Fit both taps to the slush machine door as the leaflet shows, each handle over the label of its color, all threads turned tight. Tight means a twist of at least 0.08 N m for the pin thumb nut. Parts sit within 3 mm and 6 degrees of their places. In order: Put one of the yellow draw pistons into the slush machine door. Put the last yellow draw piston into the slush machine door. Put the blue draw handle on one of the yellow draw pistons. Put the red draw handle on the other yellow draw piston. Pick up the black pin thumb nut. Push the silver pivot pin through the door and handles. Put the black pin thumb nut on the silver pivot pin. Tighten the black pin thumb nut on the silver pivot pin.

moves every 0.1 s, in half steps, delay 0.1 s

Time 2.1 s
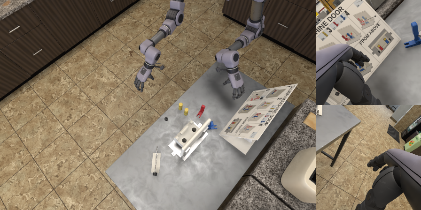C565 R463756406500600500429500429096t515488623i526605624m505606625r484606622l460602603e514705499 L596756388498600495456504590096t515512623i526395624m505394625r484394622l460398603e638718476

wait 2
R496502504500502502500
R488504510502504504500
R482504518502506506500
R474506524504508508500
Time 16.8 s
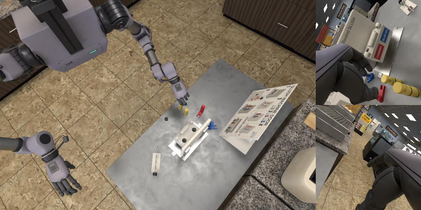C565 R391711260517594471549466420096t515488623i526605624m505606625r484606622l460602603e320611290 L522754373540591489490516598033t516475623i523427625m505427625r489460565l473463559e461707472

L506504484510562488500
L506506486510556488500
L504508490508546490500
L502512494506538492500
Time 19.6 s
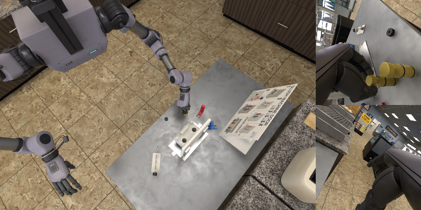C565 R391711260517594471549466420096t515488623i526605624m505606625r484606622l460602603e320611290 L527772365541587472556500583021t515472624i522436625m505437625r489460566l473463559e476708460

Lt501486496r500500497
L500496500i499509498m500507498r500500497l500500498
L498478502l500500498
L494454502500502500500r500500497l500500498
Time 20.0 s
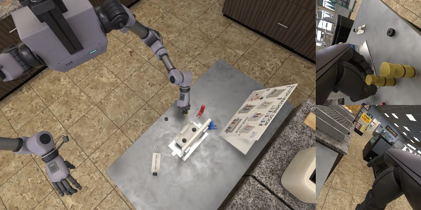C565 R391711260517594471549466420096t515488623i526605624m505606625r484606622l460602603e320611290 L527771365541587472556500583019t515471624i522436626m505437625r489459562l473463556e476708460

L482428498500506500500t502486496r500500497l500500498
L472412490500508500500
L468406468500510500500r500499497l500499498
L470408444500512500500
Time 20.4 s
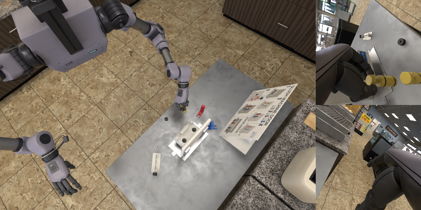C565 R391711260517594471549466420096t515488623i526605624m505606625r484606622l460602603e320611290 L521752362540587470561499579019t515471624i522436626m505438625r488459558l473463553e482702466

L477418426500512500500
L481430420500512500500r500499499l500499499
L485442416498514502500
L489452412498512502500
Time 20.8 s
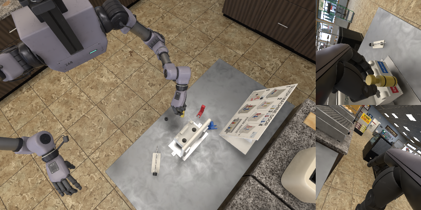C565 R391711260517594471549466420096t515488623i526605624m505606625r484606622l460602603e320611290 L517737345537587466568500573019t515471624i522436626m505438625r488458556l473461552e481711447

L495464410500512500500r500499499l500499499
L497474408500512500500
L505490404500512500500
L511508410500512500500
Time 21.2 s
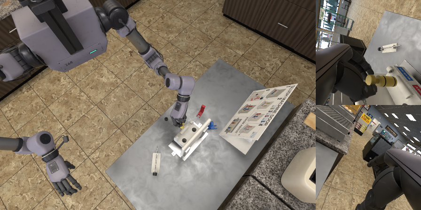C565 R391711260517594471549466420096t515488623i526605624m505606625r484606622l460602603e320611290 L516731327534587463574500567019t515471624i522436626m505438625r488457555l472460551e478715425

L515528428500510500500
L518542448500506500500
L512542474
L506534492500500498500
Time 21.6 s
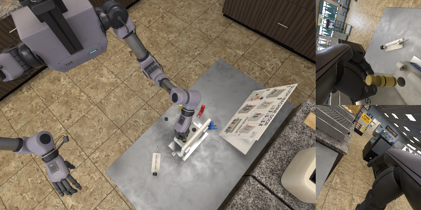C565 R391711260517594471549466420096t515488623i526605624m505606625r484606622l460602603e320611290 L519738313530587461578500562019t515471624i522436626m505438625r488457555l472460551e476713405

L502520500
hold
hold
L502506502500500504500
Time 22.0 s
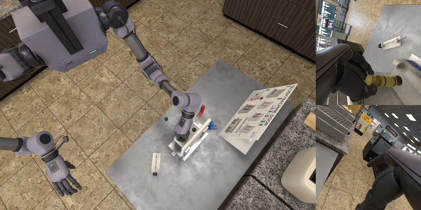C565 R391711260517594471549466420096t515488623i526605624m505606625r484606622l460602603e320611290 L520741312531587461578500562019t515471624i522436626m505438625r488457555l472460551e475713404

L502512504502500508500
L502516502
L502518502
L500520502
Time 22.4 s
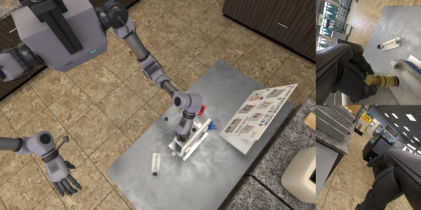C565 R391711260517594471549466420096t515488623i526605624m505606625r484606622l460602603e320611290 L520744313528588462578502562019t515471624i522436626m505438625r488457555l472460551e476713404

L500522502
L500530498
L500540498
L498540500
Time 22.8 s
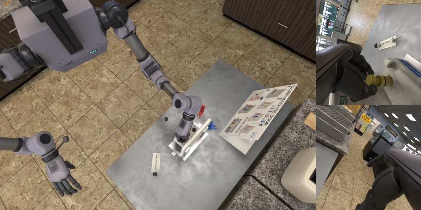C565 R391711260517594471549466420096t515488623i526605624m505606625r484606622l460602603e320611290 L520750313528588462578502562019t515471624i522436626m505438625r488457555l472460551e475713404

L498536502
L500526500
L500518500
L500508500
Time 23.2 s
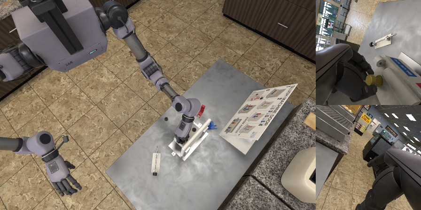C565 R391711260517594471549466420096t515488623i526605624m505606625r484606622l460602603e320611290 L520757313528588462578502562019t515471624i522436626m505438625r488457555l472460551e474714404

hold
L500500500
hold
Lt501489497i500506498m500504498
Lt500496499i500502499m500502499
L500500500502502500500t500501500i500499500m500499500
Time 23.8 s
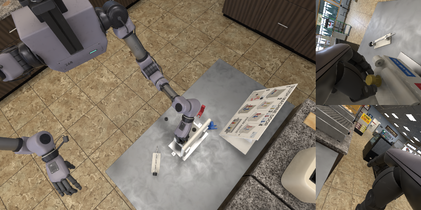C565 R391711260517594471549466420096t515488623i526605624m505606625r484606622l460602603e320611290 L520758313528588462578502562019t515471624i522436626m505437625r488457555l472460551e474714404

L500500500500500500500
Lt500501500i500499500m500499500
Li500499500m500499500
L500496500t500503500i500497500m500497500
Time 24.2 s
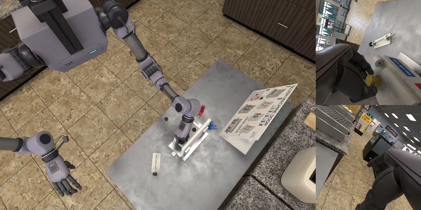C565 R391711260517594471549466420096t515488623i526605624m505606625r484606622l460602603e320611290 L520758313528588462578502562023t515473624i522435626m505436625r488457555l472460551e474714404

L498480506t500507500i501493500m500492500r500501503l500501502
L494462514500498500500t500502500i500498500m500497500r500501505l500501504
L490456534502492500500t500503500i500497500m500496500r500503506l500501504
L488462556500486500500t501504500i500496500m500495500r500502507l500501505
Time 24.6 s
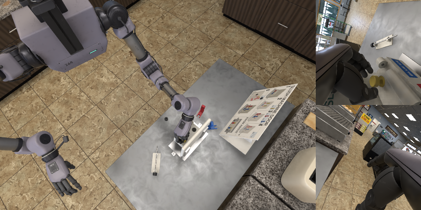C565 R391711260517594471549466420096t515488623i526605624m505606625r484606622l460602603e320611290 L519753314529588462578502563033t514478624i523430626m505430625r488458558l473461553e474715406

L487474578500482500500m500495500l500501504
L487484590500482498500t500503500r500500504l500501504
L489492596500482498500
L489498596500482500500
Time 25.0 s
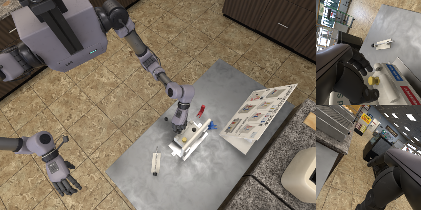C565 R391711260517594471549466420096t515488623i526605624m505606625r484606622l460602603e320611290 L517747330534588466570501572040t515481624i523426626m505426625r489460565l473462558e472718425

L491504594500484500500
L491508586500484498500
L493510584500484498500
L493514582500484500500
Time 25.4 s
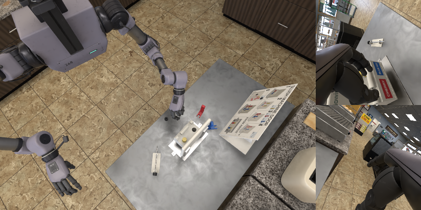C565 R391711260518594471549466420096t515488623i526605624m505606625r484606622l460602603e320611290 L514747353539587472558500581040t515481624i523426626m505426625r489460566l473463559e473711458

L495520582500484498500
L495524578500484498500
L499532570500484498500
L504540558498486498500
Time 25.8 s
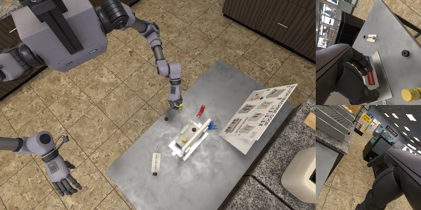C565 R391711260517594471549466420096t515488623i526605624m505606625r484606622l460602603e320611290 L514751368543587476549500587040t515481624i523426626m505426625r489460566l473463559e474702473

L506540532498490500500
L506532510500494500500
L504518498
hold
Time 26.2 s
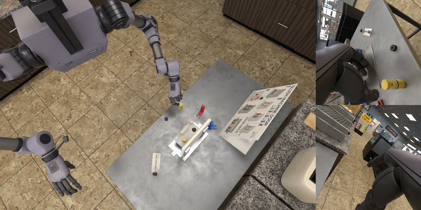C565 R391711260517594471549466420096t515488623i526605624m505606625r484606622l460602603e320611290 L515759377545587479542501591040t515481624i523426626m505426625r489460566l473463559e471699479

hold
hold
L506522498
L512542496
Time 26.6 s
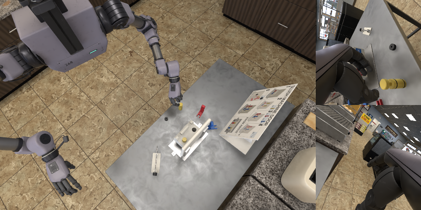C565 R391711260517594471549466420096t515488623i526605624m505606625r484606622l460602603e320611290 L515760376545587479542500591040t515481624i523426626m505426625r489460566l473463559e470700478

L512544496
L510538496500498498500t500498500i500503500m500502500
L510530498t500496500
L506522498502500500500t501492499i500504499m500504499r500500498l500500498
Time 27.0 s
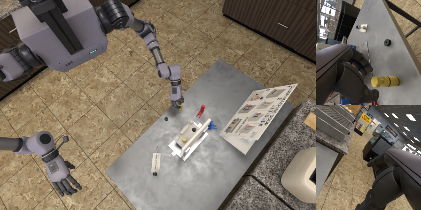C565 R391711260517594471549466420096t515488623i526605624m505606625r484606622l460602603e320611290 L518770376546586479541500591038t515480624i523427626m505426625r489460566l473463559e466706472

L504512498t500498500i500503500m500503500r500500501l500500501
Lt500496500i499505500m500505500r500500501l500500501
Lm500504500l500500501
Li499505500m500505500
